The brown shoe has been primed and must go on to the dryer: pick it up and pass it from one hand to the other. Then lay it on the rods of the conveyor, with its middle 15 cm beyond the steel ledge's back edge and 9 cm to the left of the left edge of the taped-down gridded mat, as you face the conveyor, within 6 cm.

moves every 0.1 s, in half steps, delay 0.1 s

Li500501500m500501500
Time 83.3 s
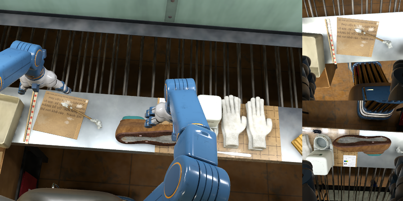C568 R529762335500600500400500506115t500428616i515570617m485570617e529664271 L427776366500600500600500494115t500572616i515429617m485429617e415673306

R499506502499492502500t500505500i500494500m500494500 L512500494502506497500t500495500i500506500m500506500
R499516504496482505500t500511500i500488500m500488500 L533502487507516490500t500488500i500512500m500512500
R500526510495468506500t500511500i500489500m500489500 L557504481511526483500t500488500i500511500m500511500
R497536513494458511500t500510499i500490499m500490499 L575506474513536477500t500493500i500502500m500502500
R497540518493452512500t500510499i500490499m500490499 L584506469515542474500t500496501i500503501m500503501
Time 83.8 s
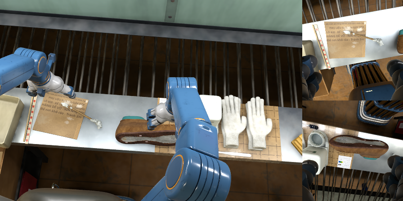C568 R528766337496600497401496488098t500438617i515559618m485559618e530666275 L436776362510599505597492479098t500561616i515440618m485440618e413672305

R497542518493450512500t500511500i500489500m500489500 L587506468518542473500t500499500i500502500m500502500
R498542516494448511500i500494500m500494500 L589506470519542472500t500497500i500502500m500502500
R498542516494448511500i500496500m500496500 L590506468517542471500t500491501i500507501m500507501
R495542516491448511500t500501500 L587506468516542472500t500483501i500512501m500512501
R495544516491450511500i500499500m500499500 L589508470516544472500t500502499i500499499m500499499
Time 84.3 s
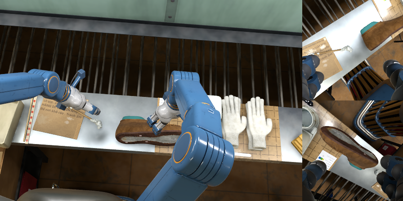C568 R528778341489598486419483444077t500450616i515549617m485549617e534675288 L460778354538592511577476441089t500555617i515444619m485444619e407672305

R497544518493450512500t500507499i500494500m500494500 L589508470516544472500t500498499i500502499m500502499
R497542518494448511500t500502500i500497500m500497500 L589508470516542472500t500509498i500495498m500495498
R498542516494450511500t500503500i500497500m500497500 L589506470517542471500i500497499m500497499
R498540516493450512500t500509499i500491499m500491499 L589506470516542469500t500505499
R497536513493456510500t500501500i500499500m500499500 L578506474515538474500
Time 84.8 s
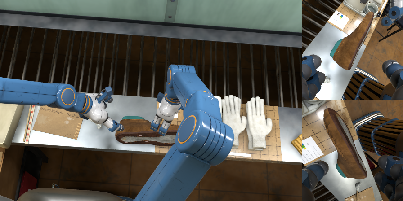C568 R527790346488596474456471415070t500453616i515546617m485546617e538687300 L484780345563578504539472412089t500557616i515445617m485444617e399684317

R497530510495466506500t500499500i500501500m500501500 L560506481510530480500
R498518506498478503500 L538502486507518488500
L515500494
L502500497
R500498500502500501500
